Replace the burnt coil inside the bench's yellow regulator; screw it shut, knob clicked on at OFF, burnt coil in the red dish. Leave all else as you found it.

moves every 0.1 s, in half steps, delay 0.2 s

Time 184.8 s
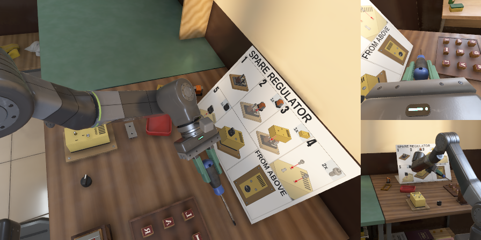C554 R538633301549558435420500440031e441556296

hold
R495506503
R491516508
R488532513
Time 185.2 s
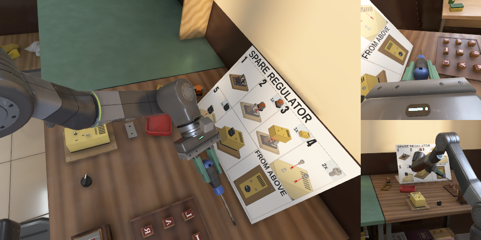C554 R538633301549559435420500440032e441556296

R485544516
R485552516
R487552515
R491548510
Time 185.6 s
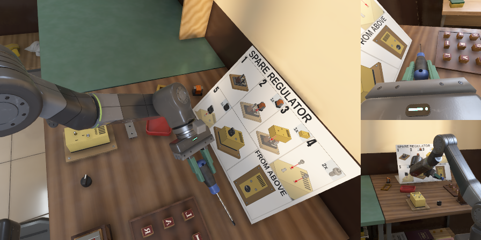C554 R535642305549558435420500440032e442560300

R494540506
R494528505
R497518503
R498508499
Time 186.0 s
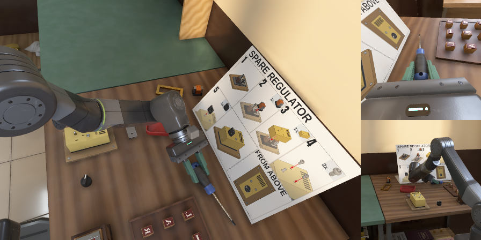C554 R534651307549558435420500440031e444564303

R498502499504500501500
hold
hold
R498500499500500500520
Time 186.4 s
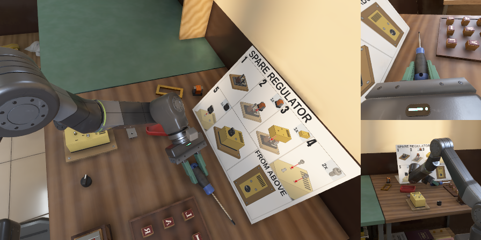C554 R534652307549559435420500440032e444565303

hold
hold
hold
hold
hold
